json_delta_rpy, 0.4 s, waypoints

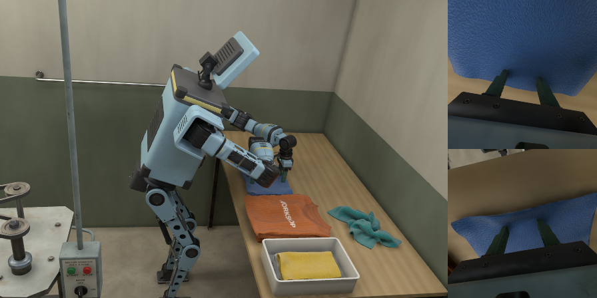R 366 -6 823, 0 0 -100, -4 100 0, 59. L 540 7 823, 1 -1 -100, 0 100 -1, 59. Base. Camera -202 -1791 1981, 19 86 -47, 98 -16 11

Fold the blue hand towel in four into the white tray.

{"right": {"position": {"x": -0.2, "y": 0.2, "z": 0.3}, "rotation": {"roll": 0.3, "pitch": 0.0, "yaw": 0.0}, "grip": 0.51}, "left": {"position": {"x": -0.2, "y": -0.3, "z": 0.1}, "grip": 0.51}, "base": {"forward": -0.1, "left": 0.0, "turn_left": 0.0}}
